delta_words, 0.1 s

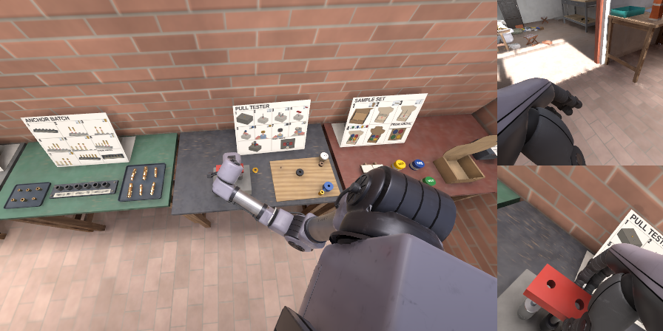R -91 770 374, -1 100 0, -10 0 99, 38, tips 15 21 124, 23 74 125, 5 74 125, -13 74 122, -33 69 109. L -229 767 -307, -49 86 15, 18 -7 98, 96, tips 15 12 123, 26 -105 124, 5 -106 125, -16 -106 122, -40 -102 103. Base. Head -59 63. Camera 1748, 0 89 45, 100 0 0

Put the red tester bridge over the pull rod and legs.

R down 3 close 14t504540484i498476493m500487496r500493498l500500500 L right 0 B500500500 E500500
